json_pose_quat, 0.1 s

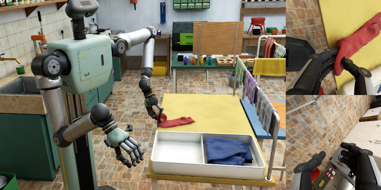R 579 -263 222, 66 0 -75, 75 0 66, 40, tips 0 -30 145, 23 28 147, 0 28 147, -23 28 147. L 249 404 51, 33 8 -94, 91 22 34, 8, tips 0 25 144, 23 3 146, 0 0 146, -23 3 145. Base. Camera 1162 -954 869, -56 74 -37, 81 59 -4
{"right": {"position": [0.579, -0.263, 0.222], "rotation": [0.253, 0.661, 0.660, 0.250], "gripper": 0.040, "thumb": [0.000, -0.030, 0.145], "index": [0.023, 0.028, 0.147], "middle": [0.000, 0.028, 0.147], "ring": [-0.023, 0.028, 0.147]}, "left": {"position": [0.249, 0.404, 0.051], "rotation": [0.106, 0.609, 0.774, 0.136], "gripper": 0.008, "thumb": [0.000, 0.025, 0.144], "index": [0.023, 0.003, 0.146], "middle": [0.000, 0.000, 0.146], "ring": [-0.023, 0.003, 0.145]}, "base": [0.000, 0.000, 0.000]}

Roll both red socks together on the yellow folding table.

{"right": {"rotation": [0.252, 0.661, 0.660, 0.251], "ring": [-0.023, 0.027, 0.146]}, "left": {"position": [0.253, 0.405, 0.057], "rotation": [0.063, 0.618, 0.779, 0.084], "gripper": 0.000, "thumb": [0.000, 0.020, 0.143], "index": [0.023, 0.004, 0.145], "middle": [0.000, 0.004, 0.145], "ring": [-0.023, 0.004, 0.144]}}
